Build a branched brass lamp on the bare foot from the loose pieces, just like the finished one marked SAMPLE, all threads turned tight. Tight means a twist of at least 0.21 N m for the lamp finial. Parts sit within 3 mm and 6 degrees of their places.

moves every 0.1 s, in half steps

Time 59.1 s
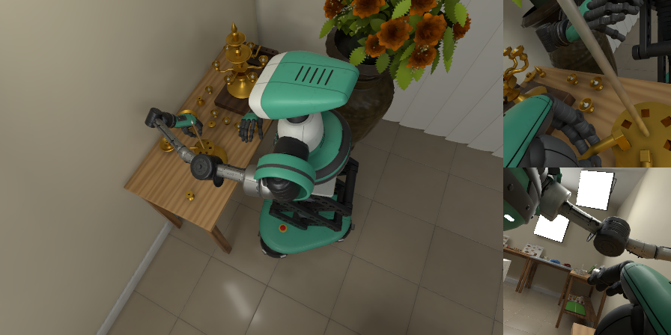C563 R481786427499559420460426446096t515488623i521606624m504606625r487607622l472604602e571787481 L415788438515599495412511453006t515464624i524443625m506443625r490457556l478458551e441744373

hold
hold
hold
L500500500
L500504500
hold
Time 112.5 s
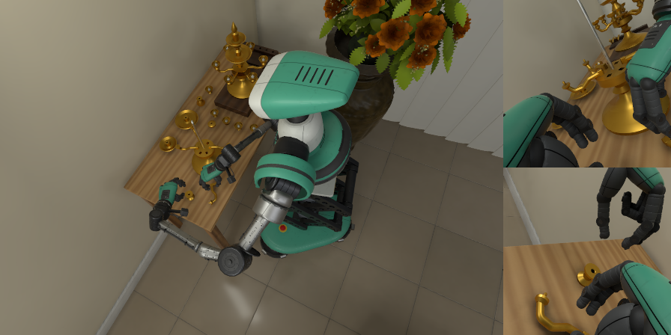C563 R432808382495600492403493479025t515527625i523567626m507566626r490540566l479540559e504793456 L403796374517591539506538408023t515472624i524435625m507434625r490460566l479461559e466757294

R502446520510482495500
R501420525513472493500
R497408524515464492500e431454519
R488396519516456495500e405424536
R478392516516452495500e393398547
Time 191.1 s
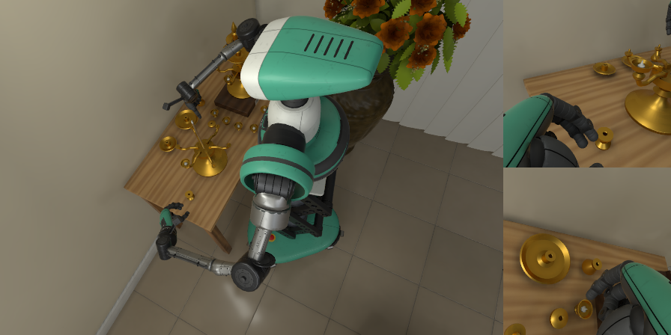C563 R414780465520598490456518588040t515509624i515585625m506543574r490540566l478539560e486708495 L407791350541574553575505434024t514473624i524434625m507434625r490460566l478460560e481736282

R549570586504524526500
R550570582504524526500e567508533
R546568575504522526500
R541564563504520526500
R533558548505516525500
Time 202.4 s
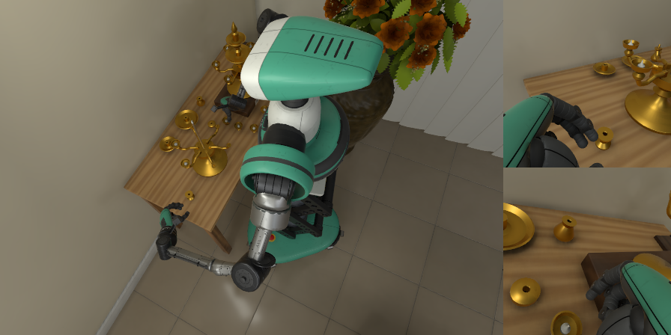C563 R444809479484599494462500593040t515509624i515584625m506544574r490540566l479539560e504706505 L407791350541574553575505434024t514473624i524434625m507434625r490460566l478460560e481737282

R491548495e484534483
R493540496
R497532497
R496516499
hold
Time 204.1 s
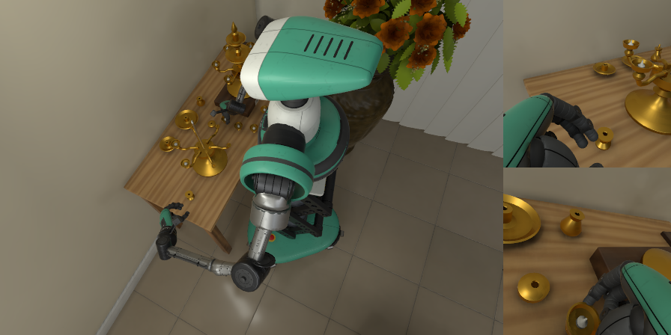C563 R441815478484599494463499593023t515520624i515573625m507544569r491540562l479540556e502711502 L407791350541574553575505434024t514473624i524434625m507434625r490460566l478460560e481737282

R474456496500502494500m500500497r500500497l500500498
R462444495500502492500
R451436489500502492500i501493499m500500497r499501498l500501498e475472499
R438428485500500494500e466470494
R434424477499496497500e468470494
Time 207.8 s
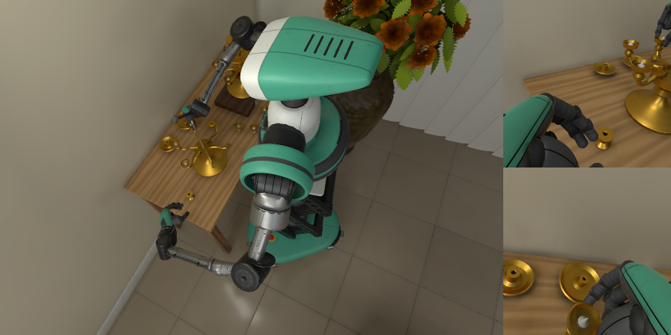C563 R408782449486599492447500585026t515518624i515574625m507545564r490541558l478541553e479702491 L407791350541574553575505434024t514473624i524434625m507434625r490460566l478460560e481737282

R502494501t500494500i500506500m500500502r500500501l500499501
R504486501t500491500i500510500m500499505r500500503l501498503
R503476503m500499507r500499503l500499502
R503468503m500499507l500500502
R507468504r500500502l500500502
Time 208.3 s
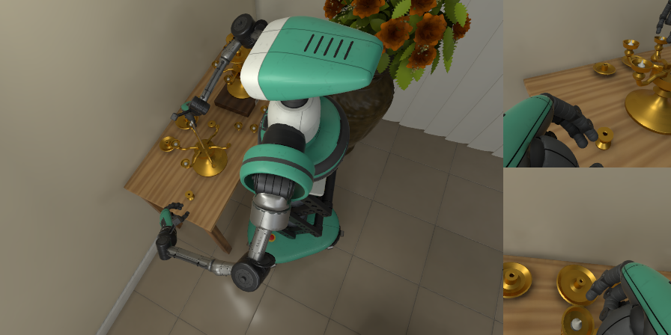C563 R409778450486599492447500585039t514510624i515584625m507543571r490540561l478540555e480701492 L407791350541574553575505434024t514473624i524434625m507434625r490460566l478460560e481737282

R517464507499496504500m500500503r500500502e519478520
R529460515496494507500r500500502
R546462527495492511500r500500502l500500502
R563474538495494511500r500500502
R579496548499500510500r500500502
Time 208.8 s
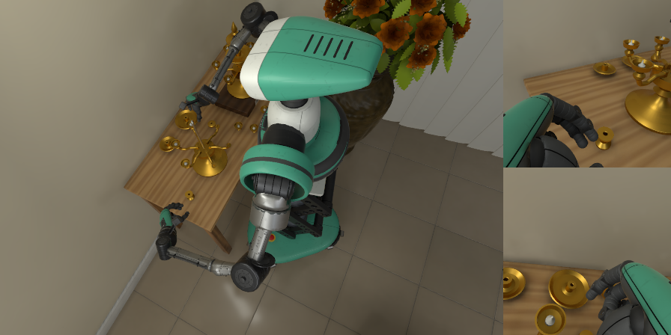C563 R415770454481598488444499583040t515509624i515585625m507543574r490540563l478540557e492696502 L407791350541574553575505434024t514473624i524434625m507434625r490460566l478460560e481736282

R590516553504506508500r500500502l501500501
R593534552508510500500r500500502e570504526
R593544545511512493500e554506517
R586558533507512490500l500499501e534512506
R581572521505510489500
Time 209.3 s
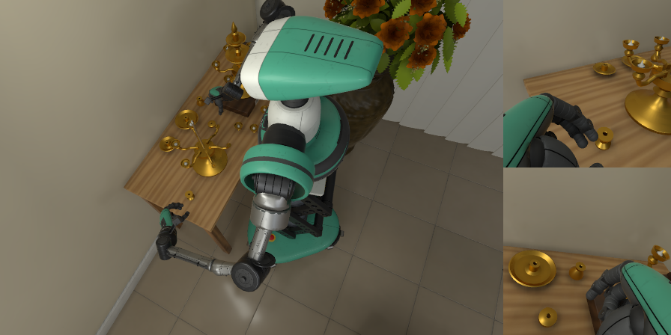C563 R440778467480598495450494586040t515509624i515585625m507543574r490540566l479540559e509697508 L407791350541574553575505434024t514473624i524434625m507434625r490460566l478460560e481736282

R571584514500506492500
R565590512497500495500
R558586509495496496500
R550576507494494498500
R538562505494494498500
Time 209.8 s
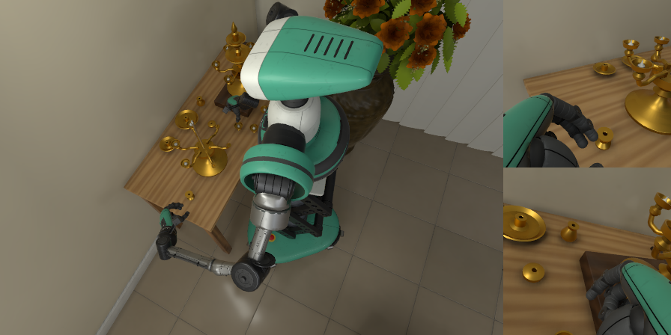C563 R455797469485599494450497587040t515509624i515585625m507543574r490540566l479539560e514704508 L407791350541574553575505434024t514473624i524434625m507434625r490460566l478460560e481736282

R528548504494494498500
R516528501
R506510500
hold
hold
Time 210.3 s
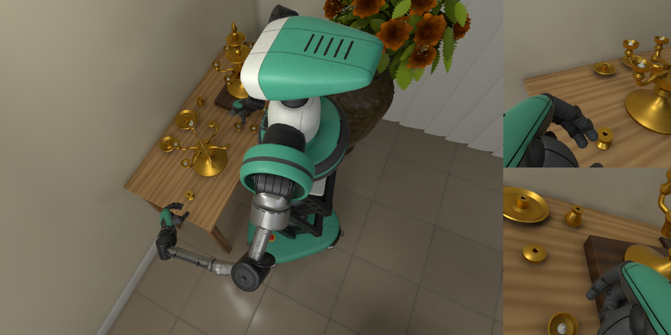C563 R460806470486598491447500585040t515509624i515585625m507543574r490540566l479539560e515705508 L407791350541574553575505434024t514473624i524434625m507434625r490460566l478460560e481736282

R496518499499498502500
R492536498
R491548495
R491544495502500501500
R493538496
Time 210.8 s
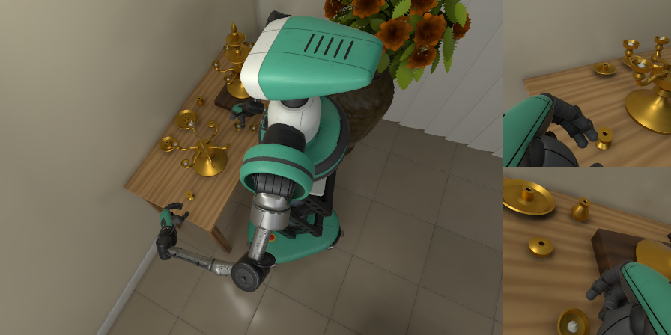C563 R458813469485598490447500585040t515509624i515585625m507543574r490540566l479539560e511710505 L407791350541574553575505434024t514473624i524434625m507434625r490460566l478460560e481736282

R497530497
R499516497e500514494
R500506500
hold
R500500500
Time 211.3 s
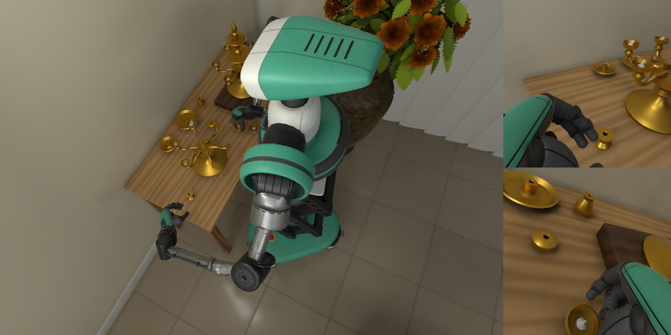C563 R457818469485598491447499585040t515509624i515585625m507543574r490540566l479539560e510713504 L407791350541574553575505434024t514473624i524434625m507434625r490460566l478460560e481736282

hold
Rt500506500i500494500
Rt500511500i500489500
Rt500512500i500488500
Rt501502500i501497500
Rt501506499i501494499m500500498r500500497l500501498
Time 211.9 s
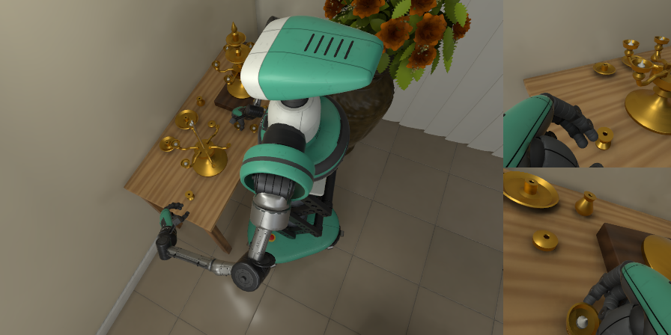C563 R457818469485598491447499585026t515518624i515575625m507543574r490540566l479539560e510713504 L407791350541574553575505434024t514473624i524434625m507434625r490460566l478460560e481736282

Rt500499500i500497500m499500500r499500500l501500500
Rt500504499i500493499m500500499r500500499l500500499
Rt500504500i500493499m500500497r500500497l500500497
R500492500t501507499i501492499r500500497l501500497
R500480500m500500497r500500497
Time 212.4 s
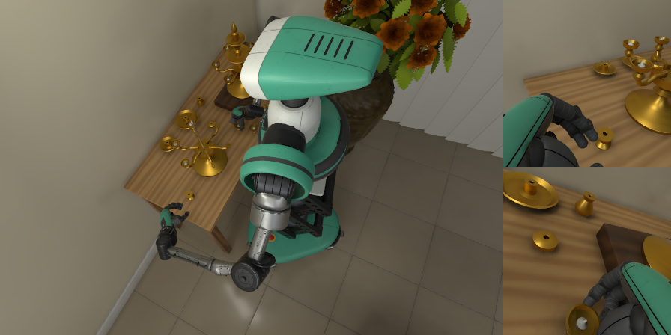C563 R457817469485598491447499585024t515519624i515571625m506544570r490540562l479539556e510713504 L407791350541574553575505434024t514473624i524434625m507434625r490460566l478460560e481736282

R499466496499498496500t501508499m500500497r500500497l501501498
R500456485499496491500m500500497l500500498
R498444474500496485500t500507499m500500497r500500497l500500498
R497430463502494480500m500500497r500501498l500501498
R494416452506492475500e472476502
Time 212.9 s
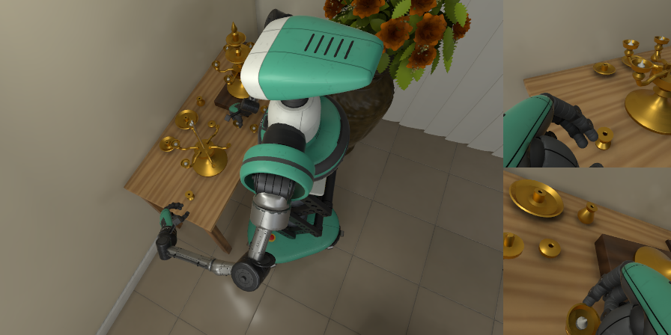C563 R457804463496600491444505583023t515519624i515572625m506544566r490540559l479540553e511708506 L407791350541574553575505434024t514473624i524434625m507434625r490460566l478460560e481736282

R492406443508488469500e453474496
R488402436510484468500m500501499r499501499l500501499
R483400434511480470500
R478406428510476476500
R470414422507470485500
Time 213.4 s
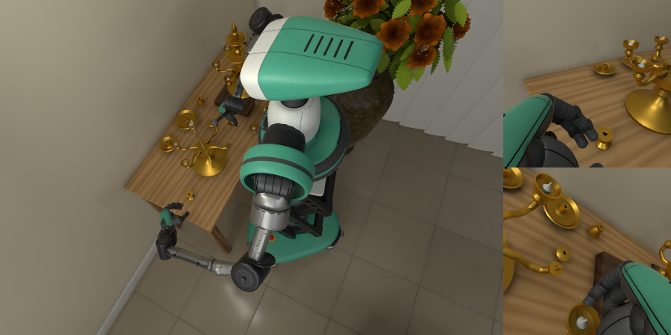C563 R454780447520598501433513573024t515519624i515572625m506545564r490541558l478542552e497703503 L407791350541574553575505434024t514473624i524434625m507434625r490460566l478460560e481736282

R466428412502466494500e424484462
R466446401494464505500e431488460
R468466394490462514500e442498459
R469486390483460520500e454510461
R472502395480464523500e464516466
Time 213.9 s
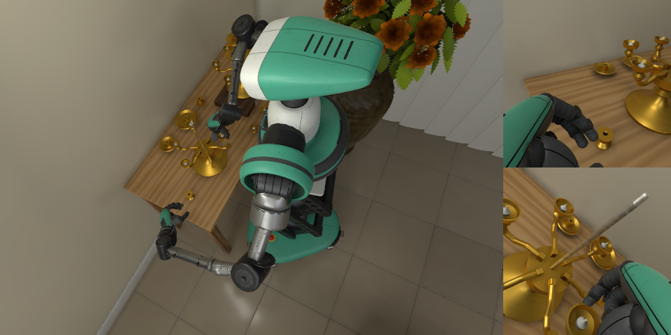C563 R446770422511599499412510547024t515519624i515572625m506545564r490541558l478542552e481702492 L407791350541574553575505434024t514473624i524434625m507434625r490460566l478460560e481736282

R472514408477470526500e477522472
R472518427477476526500e492522485
R471522451478482523500e503518497
R479518473485488516500
R488510490491494508500
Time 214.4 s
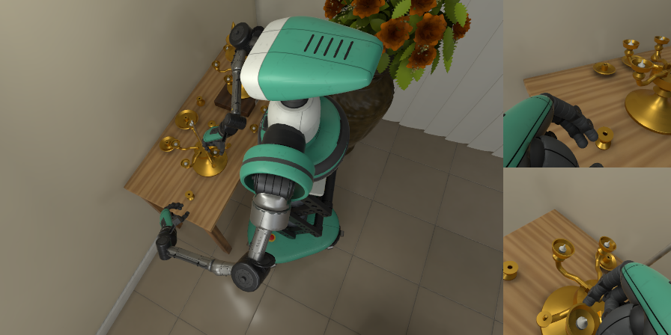C563 R439775407495599485405500530024t515519624i515572625m506545564r490541558l478542552e478707488 L407791350541574553575505434024t514473624i524434625m507434625r490460566l478460560e481737282

R496502499
hold
hold
R492502479
R484506457
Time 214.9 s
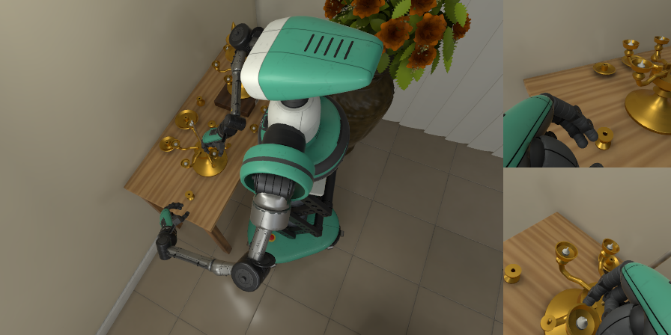C563 R438775404494598484405500530024t515519624i515572625m506545564r490541558l478542552e478707488 L407791350541574553575505434024t514473624i524434625m507434625r490460566l478460560e481737282

R481510452501502498500
R485514466503502499500
R493516481
R500516494
R502516501
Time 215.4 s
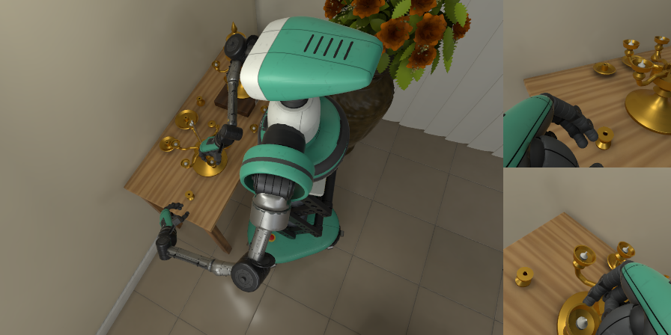C563 R435779398495599485405500531024t515519624i515572625m506545564r490541558l478542552e473712480 L407791350541574553575505434024t514473624i524434625m507434625r490460566l478460560e481737282

R499514502e499500497
R500516500
R500514500
hold
R500502500
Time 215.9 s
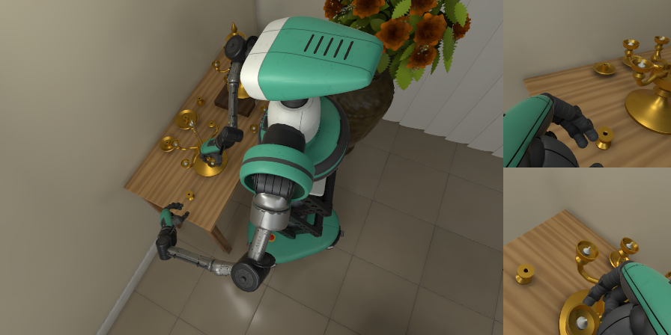C563 R435782398495599485405500531024t515519624i515572625m506545564r490541558l478542552e473712479 L407791350541574553575505434024t514473624i524434625m507434625r490460566l478460560e481736282

hold
hold
R500500500t500503500i500496500
Rt500499500i500499500
Ri500501500
Rt500499500i500502500
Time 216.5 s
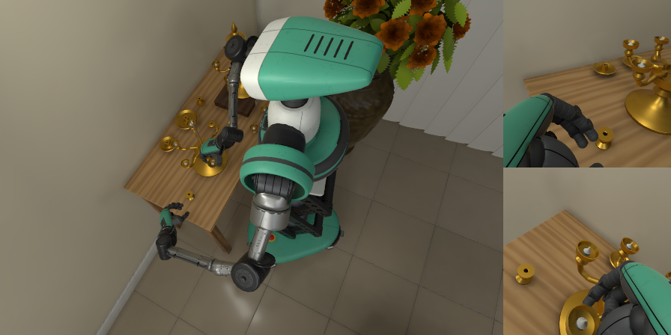C563 R435782398495599485405500531025t515518624i515572626m506545564r490541558l478542552e473713479 L407791350541574553575505434024t514473624i524434625m507434625r490460566l478460560e481736282

R500498500t500498500i500503500
R501494503t500497500i500503500
R501484503t500492500i500510500m500499504r500500502l500499502
R501474504t500492500i500510500m500500506r500499504
R503468505t500495500m500499507l501498504
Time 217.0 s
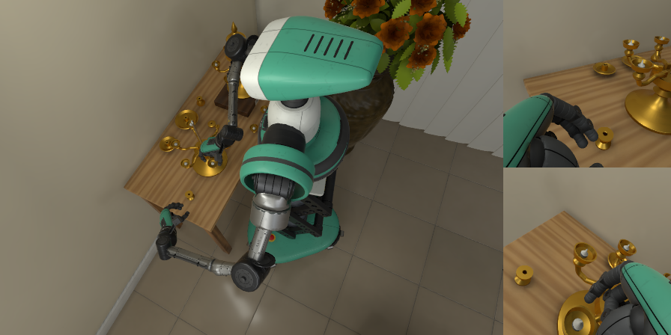C563 R435779399495599485405500531037t515511624i515582626m506544568r490541560l478541554e473712480 L407791350541574553575505434024t514473624i524434625m507434625r490460566l478460560e481736282

R504466508501502498500t500498500m500500506l500499503
R510460516503504497500r500500502e498476512
R519456527504510493500r500500502l500500502
R532470545509518486500m500500501
R544492562511526478500r500500502l501500502
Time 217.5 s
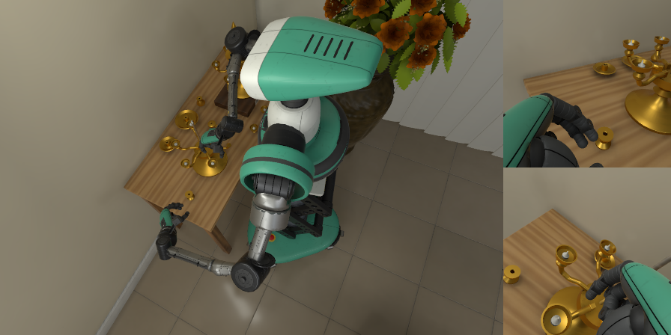C563 R438771403497599487407502536040t515509624i515585626m506544574r490540563l478540557e474707484 L407791350541574553575505434024t514473624i524434625m507434625r490460566l478460560e481737282

R550514581512534474500r500500502e530500532
R553530592510540476500r500500502e539502537
R554544596509542478500l500500501e548506542
R555552594508542481500e555512540
R556558591508540488500e558514537
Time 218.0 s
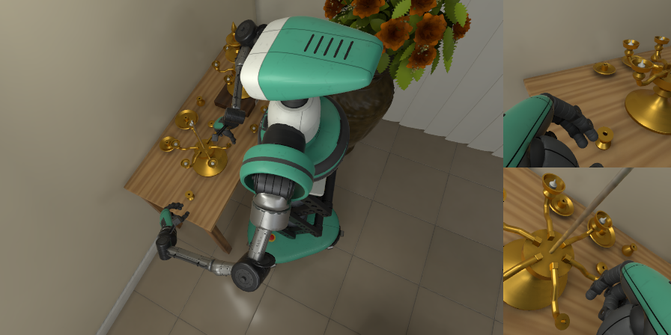C563 R453778426515599493427516566040t515509624i515585626m506544574r490540566l478540559e485708493 L407791350541574553575505434024t514473624i524434625m507434625r490460566l478460560e481736282

R555564586508536494500e560514535
R558566585508532500500e563514534
R558564585508530507500e567510533
R562560584507528517500e575504534
R564554585505524525500e584496532
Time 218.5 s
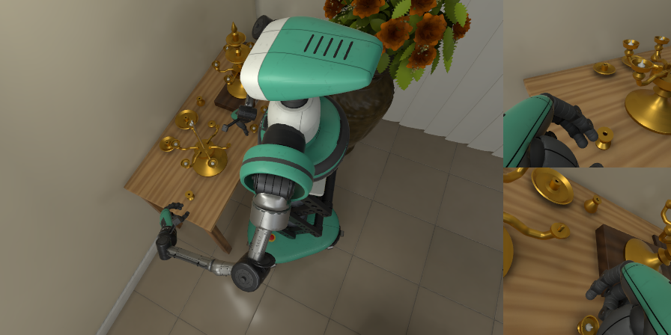C563 R467794448510599495448509585040t515509624i515585626m506544574r490540566l478540559e501711502 L407791350541574553575505434024t514473624i524434625m507434625r490460566l478460560e481737282

R563548580501518530500
R557542572499514531500
R544538555496506528500e585490518
R531536541494500521500e570494509
R516524522494498513500
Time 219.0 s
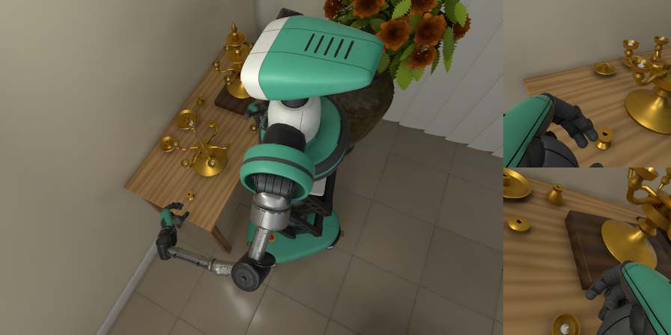C563 R479805464486599493455500589040t515509624i515585626m506544574r490540566l478540559e522708508 L407791350541574553575505434024t514473624i524434625m507434625r490460566l478460560e481736282

R506508508
hold
hold
hold
R496518499
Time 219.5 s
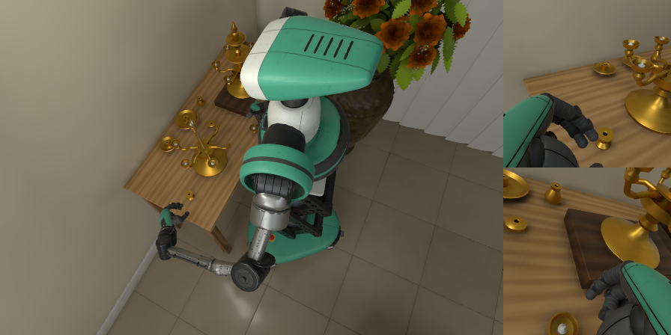C563 R479806465484598491455500589040t515509624i515585626m506544574r490540566l478540559e525708508 L407791350541574553575505434024t514473624i524434625m507434625r490460566l478460560e481736282

R492536498503500499500
R490548497
R490546497
R494538498
R497528497
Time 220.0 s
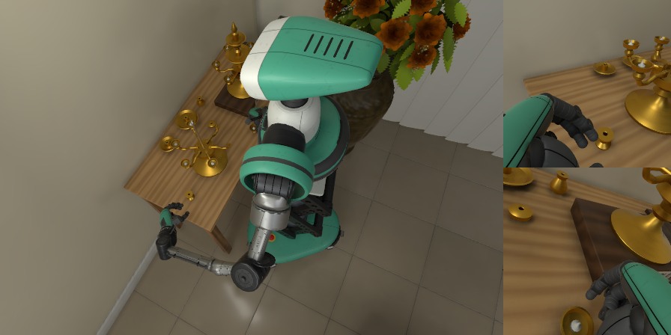C563 R477815465485599493455500589040t515509624i515585626m506544574r490540566l478540559e519715505 L407791350541574553575505434024t514473624i524434625m507434625r490460566l478460560e481736282

R499516497
hold
hold
hold
Rt500506500i500496500
Rt500511500i500490500
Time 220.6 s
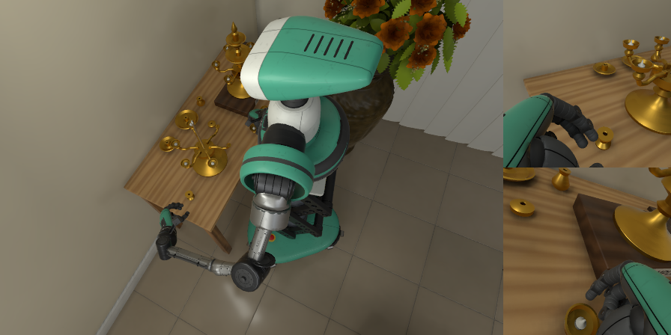C563 R477818465485599493455500589037t515511624i515583626m506544574r490540566l478540559e518716504 L407791350541574553575505434024t514473624i524434625m507434625r490460566l478460560e481736282

Rt500512500i500489500
Rt500501500i500499500
Rt501506499i501494499m500500498r500500498l501500499
Rt501507499i501493499m500500497r500500497l501500497
R500494500m500500497
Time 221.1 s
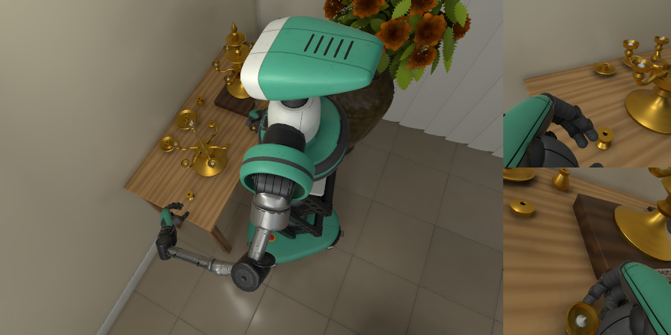C563 R477818465485599493455500589023t515520624i516574625m506544572r490540564l479540558e518716504 L407791350541574553575505434024t514473624i524434625m507434625r490460566l478460560e481736282

R498482499i500494499m500500497r500500497
R494468498499496497500t500507499i500493499m500500497r500500497l500500498
R485458493499490491500m500500497l500500498
R472448489496482484500m500500497r500500497l500501498
R457438485497474476500e491458514
